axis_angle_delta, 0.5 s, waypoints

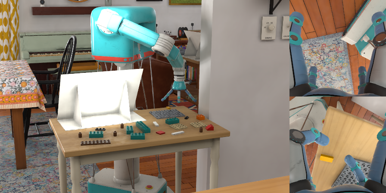R 332 17 774, 1 -1 -100, 31 -95 1, 40, tips 0 -27 111, 93 0 111, 0 27 111, -95 0 110. L -131 349 477, 7 -3 -100, 97 -22 8, 126, tips 0 73 123, 73 0 123, 0 -73 123, -73 0 123. Base. Camera 1049 -2120 1339, -39 89 -23, 92 40 0

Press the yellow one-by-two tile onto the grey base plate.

right position: -4.6 -3.2 -0.5; rotation: -0.01 0.02 1.00 26.0; thumb: 0.0 0.0 0.0; index: 0.4 0.0 -0.3; middle: 0.0 0.0 0.0; ring: -0.2 0.0 -0.2
left rotation: 0.04 1.00 -0.02 0.1
base: 0.0 0.0 0.0
